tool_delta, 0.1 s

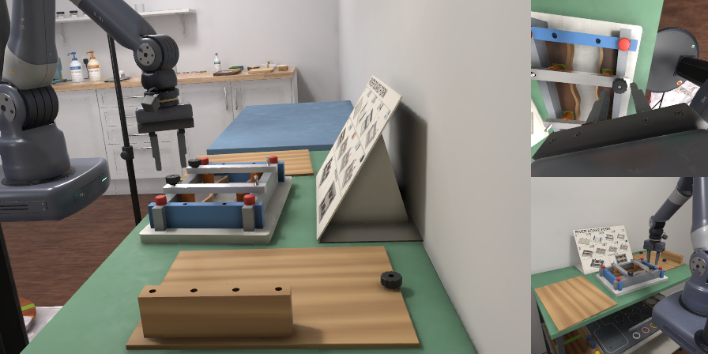R -215 245 979, 0 100 1, -97 0 -23, 40. Base. Camera 379, -2 28 96, 100 7 0

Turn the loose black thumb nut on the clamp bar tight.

R499500516500501500500 B500500500
